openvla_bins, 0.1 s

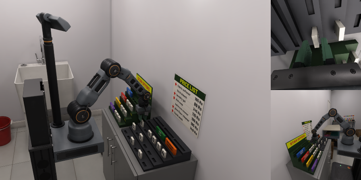R 51 200 1641, -4 90 42, -93 11 -34, 25. Base. Camera 978, 4 -91 -42

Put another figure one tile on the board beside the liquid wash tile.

128 133 130 128 128 128 68 128 128 128
